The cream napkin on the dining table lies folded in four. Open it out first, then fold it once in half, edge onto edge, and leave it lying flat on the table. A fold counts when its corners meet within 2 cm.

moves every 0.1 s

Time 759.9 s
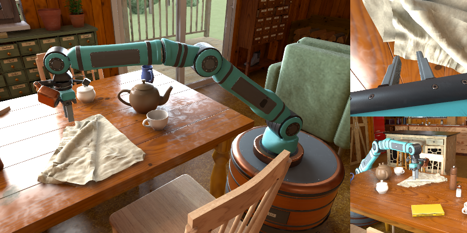C529 R397626474498600499557501418032

R494504494499516501500
hold
R499500498500505501500
hold
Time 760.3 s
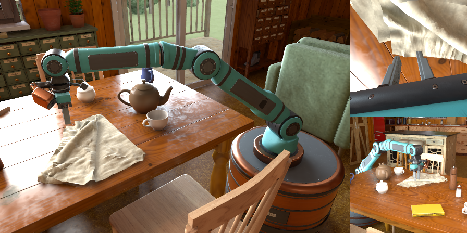C529 R395627473497600499545500411032

R501499500500501500500
hold
hold
R501501502500503500500
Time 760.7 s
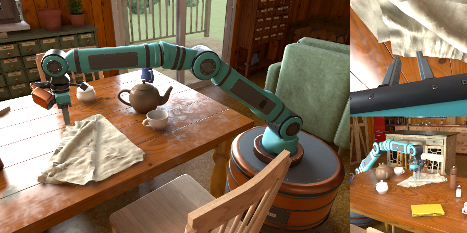C529 R395627473497600499544501410032

R501503503500506500500
R501506505500511499500
R501508507500515498500
R502510508501517498500
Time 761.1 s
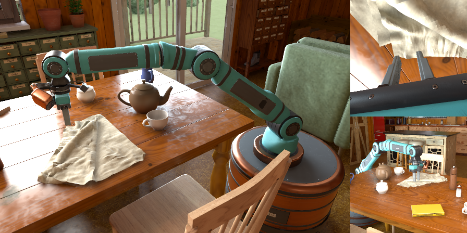C529 R395629474498600499535500406032

R502512508501518498500
R502515507501516498500
R502518506500513499500
R501520504500508499500
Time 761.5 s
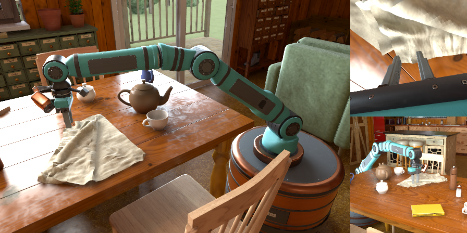C529 R395634477500600500518500402032

R501518502
R501512501
hold
hold
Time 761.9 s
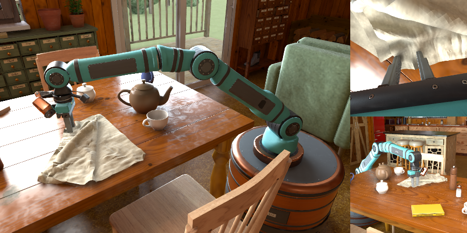C529 R395639477500600500514500401032

hold
R501499500
R501500500
R501502500500500500490
R501502500500500500490
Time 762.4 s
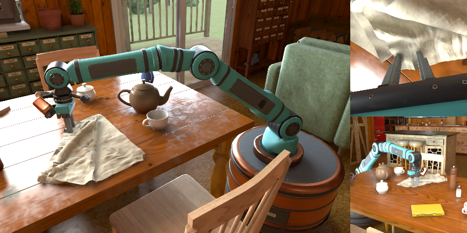C529 R395639477500600500514500401028

R501503500
hold
R501503500500500500492
hold
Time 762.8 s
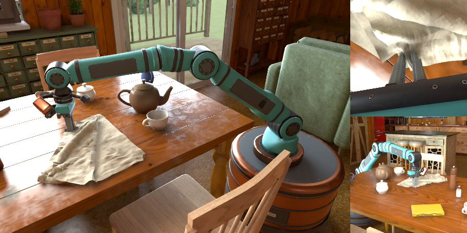C529 R395639477500600500514500401014

R501502500500500500494
hold
hold
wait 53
R498491497499499502500
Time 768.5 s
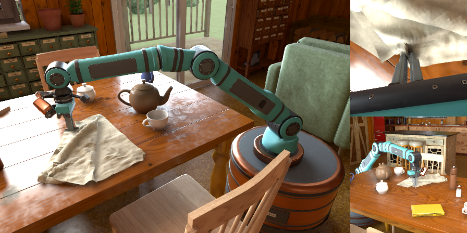C529 R395639477500600500514500401007

R494483494499498504500
R488471490498497506500
R484463486497497509495
R479463483496496513500
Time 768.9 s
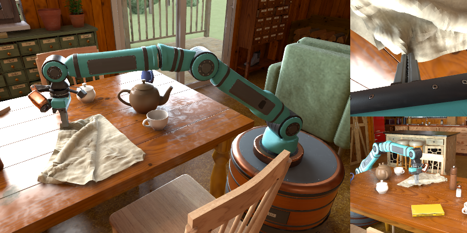C529 R391631474493600498517499402002

R475465481495496518500
R472470479495496520500
R469474478495496522500
R466482476495495522500
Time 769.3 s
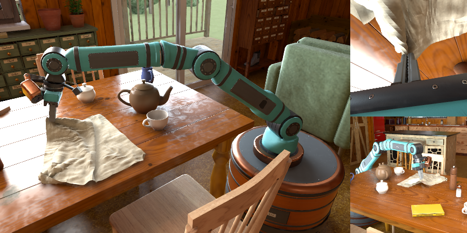C529 R381622467472596492522499402002

R463488474494495523500
R461497472494496522500
R459505471494497521500
R460514470494497521500
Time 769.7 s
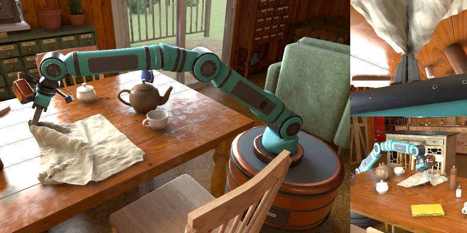C529 R369622459452586485527499404002

R461520471494498521500
R465525473493498520500
R468529476493499520500
R473529480494499518500
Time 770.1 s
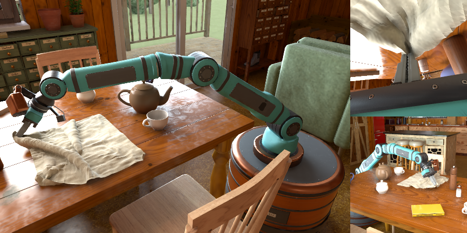C529 R357630450435573479529498404002

R479525485495500515500
R488516491496500510500
R494508495
hold
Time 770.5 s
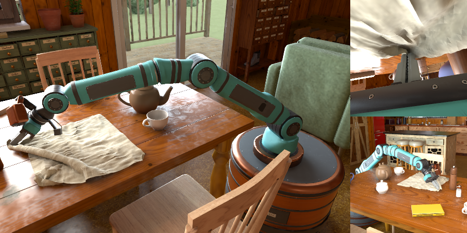C529 R353635447427565476529497404002

hold
hold
hold
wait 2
R501499500500500500526
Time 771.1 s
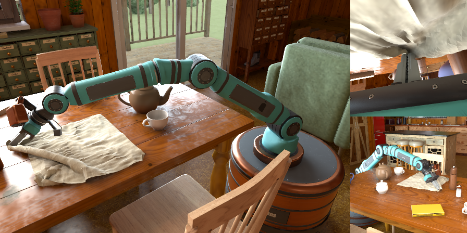C529 R353635447427564476529497404002

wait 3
R501498501
hold
R501495501
R502486500
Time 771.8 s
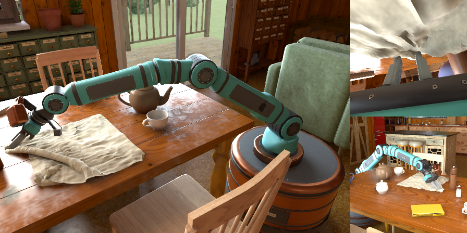C529 R353635447427564476529497404028

R506476497501499499503
R516467492503497496500
R528464486506495492500
R541466479508493488500
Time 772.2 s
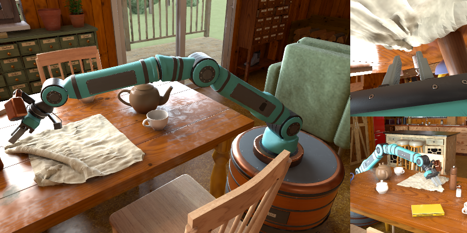C529 R356628445430568476531499405031

R550471474510491485504
R555477471512490483500
R555481468512488484503
R553487461512485488500
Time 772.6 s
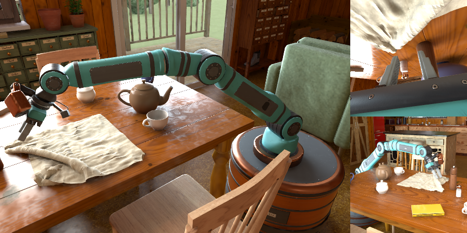C529 R372620436445581478541504409038

R549494456511483491503
R546500451511481494500
R544503450510480495503
R543505450510480496500
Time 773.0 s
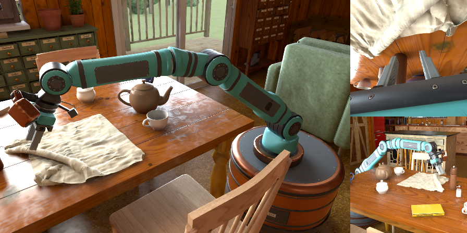C529 R387619421456587479559511420044

R540504454509481496500
R534504460508484496500
R527502470506487497500
R517501482
